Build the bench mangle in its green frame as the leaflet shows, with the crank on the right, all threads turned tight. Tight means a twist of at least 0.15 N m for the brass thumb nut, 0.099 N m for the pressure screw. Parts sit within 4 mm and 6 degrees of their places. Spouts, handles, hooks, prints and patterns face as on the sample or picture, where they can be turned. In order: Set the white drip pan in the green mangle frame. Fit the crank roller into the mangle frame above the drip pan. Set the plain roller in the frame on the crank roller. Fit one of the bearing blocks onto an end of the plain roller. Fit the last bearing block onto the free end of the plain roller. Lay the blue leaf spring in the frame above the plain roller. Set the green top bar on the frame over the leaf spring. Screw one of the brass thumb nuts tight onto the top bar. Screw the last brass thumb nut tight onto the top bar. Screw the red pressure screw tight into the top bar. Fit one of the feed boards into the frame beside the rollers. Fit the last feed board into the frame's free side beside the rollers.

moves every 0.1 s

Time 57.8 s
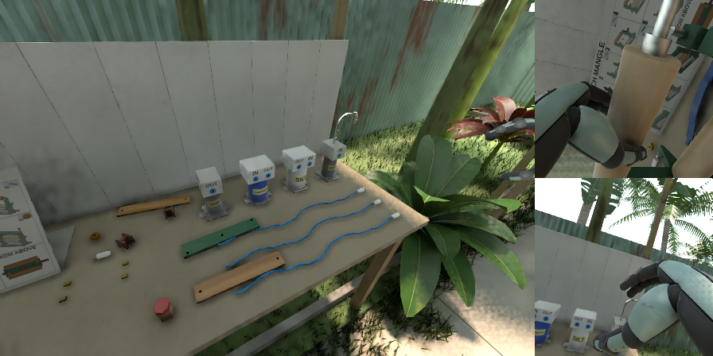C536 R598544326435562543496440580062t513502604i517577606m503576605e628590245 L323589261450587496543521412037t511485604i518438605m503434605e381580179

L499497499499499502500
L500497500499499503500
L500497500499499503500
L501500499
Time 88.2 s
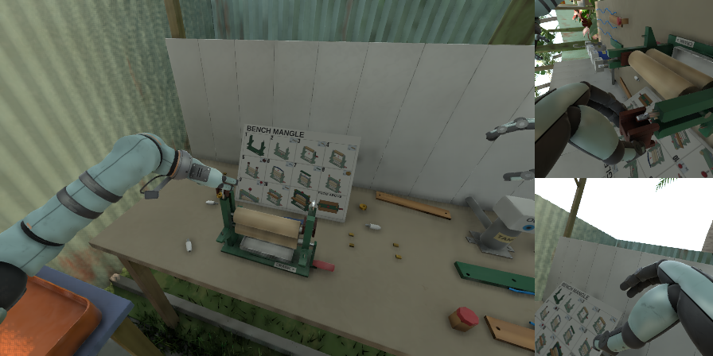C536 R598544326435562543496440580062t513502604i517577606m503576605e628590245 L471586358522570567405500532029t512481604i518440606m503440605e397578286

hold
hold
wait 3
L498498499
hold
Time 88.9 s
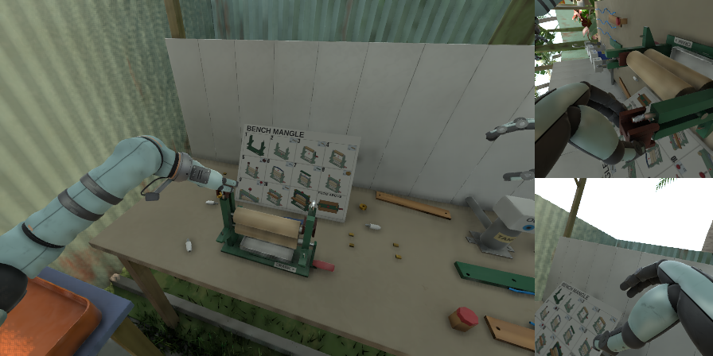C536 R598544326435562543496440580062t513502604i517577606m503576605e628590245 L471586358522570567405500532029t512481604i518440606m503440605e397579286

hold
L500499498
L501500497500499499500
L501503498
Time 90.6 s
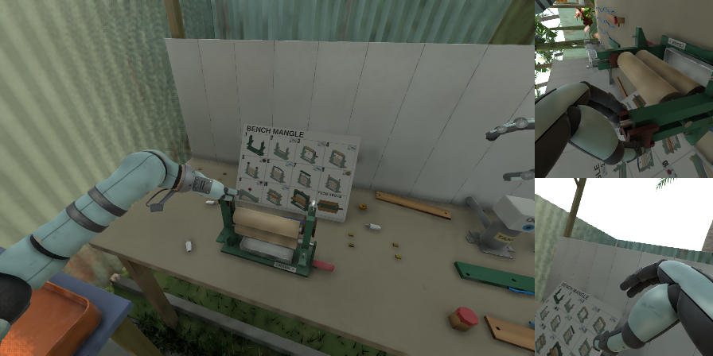C536 R598544326435562543496440580062t513502604i517577606m503576605e627590245 L471594358523571567405502531029t512481604i518440606m503439605e397585284

L497519499
L497516499
L497512499
L497508499
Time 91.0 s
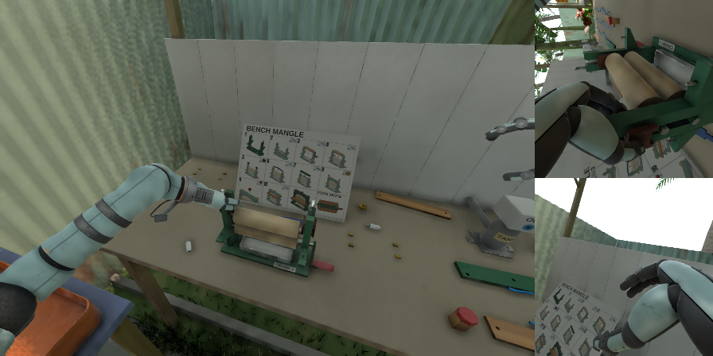C536 R598544326435562543496440580062t513502604i517577606m503576605e627590245 L471603358523571566405502531029t512480604i518439606m503439605e397589282

hold
L497500499
L497499499500500500500
hold
L499499499
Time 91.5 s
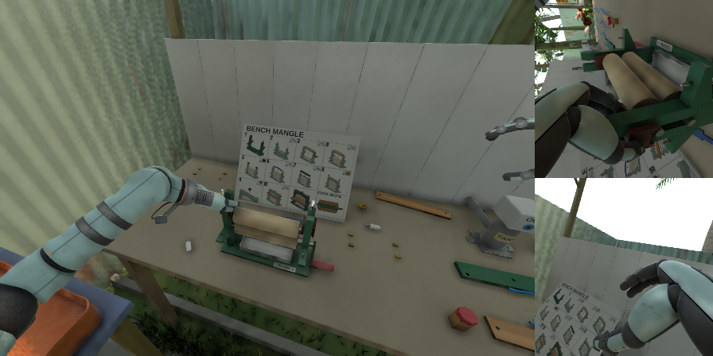C536 R598544326435562543496440580062t513502604i517577606m503576605e627590245 L471604358524571566405503531029t512480604i518439606m503439605e397590282

hold
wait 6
Lt502486497
Lt501493499i500505499m500504499
Lt500501500i500499500m500499500
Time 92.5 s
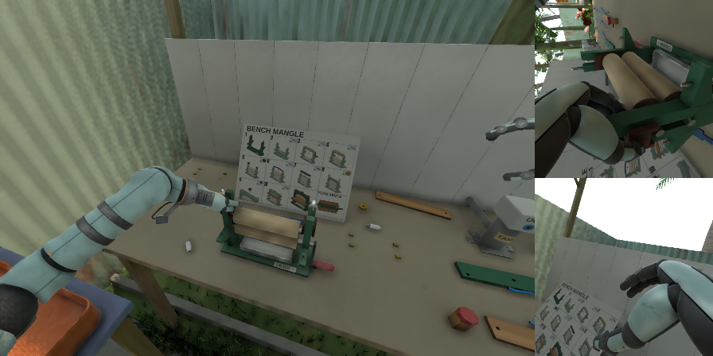C536 R598544326435562543496440580062t513502604i517577606m503576605e627590245 L471604358523571566405503531029t512481604i518440606m503439605e398590282

L499499499
Lt500501500i500498500m500498500
Lt500502500i500498500m500498500
Lt500503500i500497500m500497500
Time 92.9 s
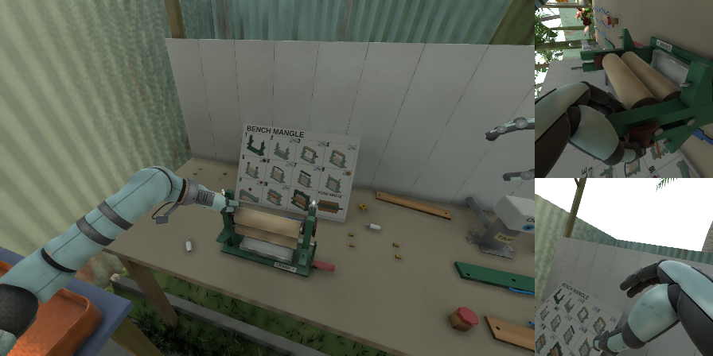C536 R598544326435562543496440580062t513502604i517577606m503576605e628590245 L471604358523571566405503531033t512482604i518438606m503436605e398590282

Lt500505500i500494500m500496500
Lt501504500m500498500
Lt501503500
Li501494500
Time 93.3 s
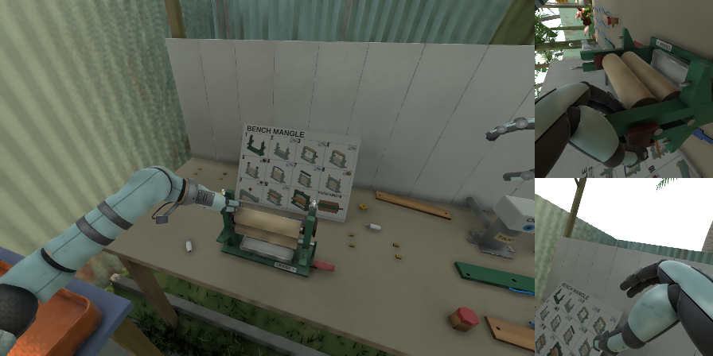C536 R598544326435562543496440580062t513502604i517577606m503576605e628590245 L471604358523571566405503531039t512487604i517436605m503433605e398590282

L499496496
L496491492i501494499
L493485486
L492480481i500501500
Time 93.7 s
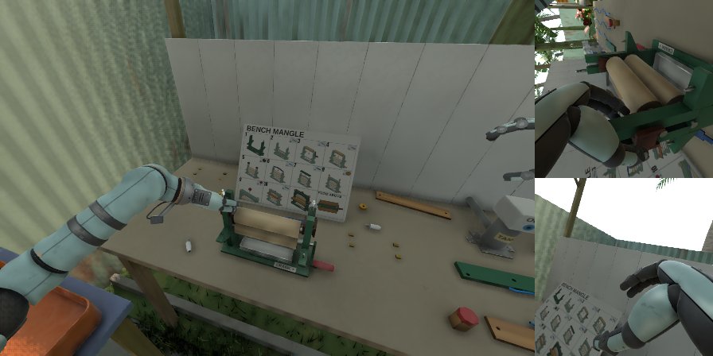C536 R598544326435562543496440580062t513502604i517577606m503576605e628590244 L470600355523571566405502531043t512487604i518431605m503433605e395588280

L492474479498503500500i500503501
L493469481495507502500i500501501m500501500
L500466487492511504500t500499500i500501500
L508464494491515506500t501494499i499503499m500502499
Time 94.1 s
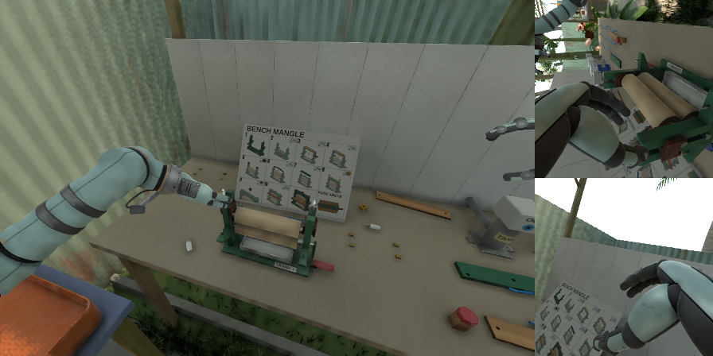C536 R598544326435562543496440580062t513502604i517577606m503576605e628590245 L468588347527576559408502540042t512487604i518432606m503434605e392578282

L518470501491518507500t500499500i500503500m500501500
L526480507492520507500i500502500
L528490509495520506500
L525498508497518505500t500502500
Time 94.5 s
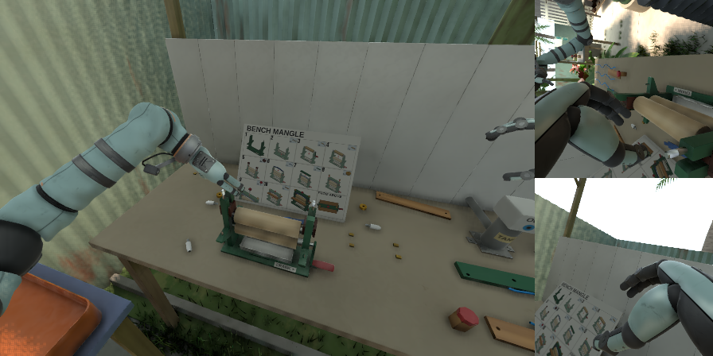C536 R598544326435562543496440580062t513502604i517577606m503576605e628590245 L477580349533584542421499562038t513485604i518435605m503435605e406566295

L520502507499515504500t500501500
L516504506500512502500
L511504505500509501500
L508503504500505501500
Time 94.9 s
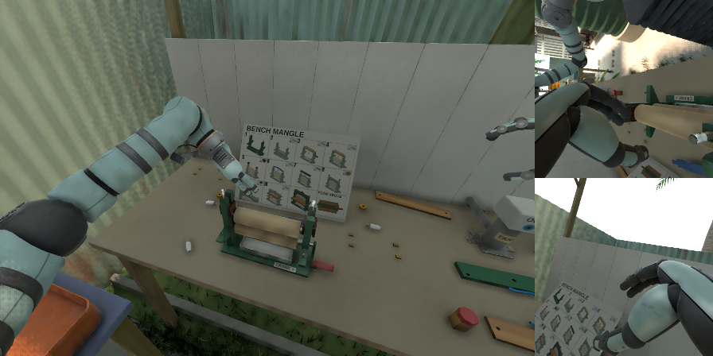C536 R598544326435562543496440580062t513502604i517577606m503576605e627590244 L486582352537587533437498578039t513486604i518435605m503435605e419562301

L504502502501503501500
L501500500501501500500
hold
hold
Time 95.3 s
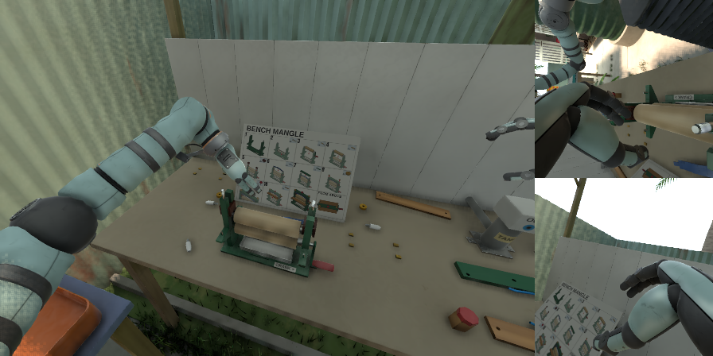C536 R598544326435562543496440580062t513502604i517577606m503576605e627590244 L488583353538587531440497580039t513486604i518435605m503435605e422562301

hold
B502503496
B508512487
B515523474
